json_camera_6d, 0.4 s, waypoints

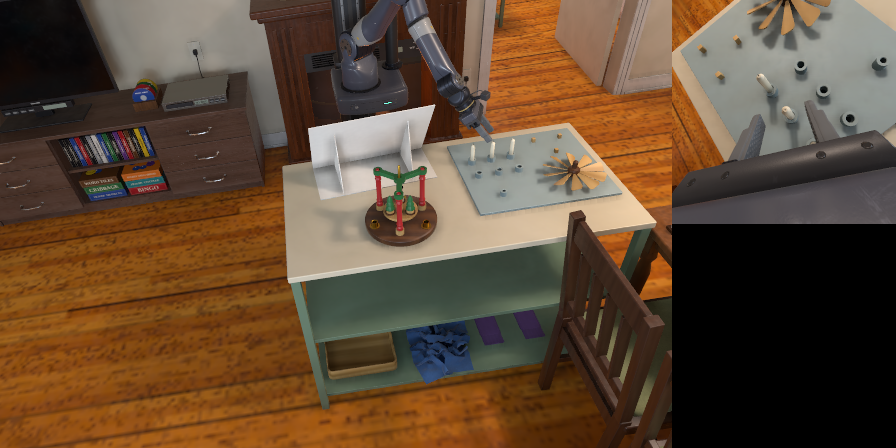R 526 -311 1750, 67 66 34, -30 66 -69, 54. Base. Camera 1112, -11 -74 -67
{"arm": {"position": [0.526, -0.311, 1.750], "rotation": [0.678, -0.362, -0.640, -0.301, 0.657, -0.691], "gripper": 0.054}, "base": [0.000, 0.000, 0.000]}

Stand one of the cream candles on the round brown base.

{"arm": {"position": [0.544, -0.280, 1.773], "rotation": [0.677, -0.362, -0.640, -0.302, 0.657, -0.691], "gripper": 0.054}, "base": [0.000, 0.000, 0.000]}
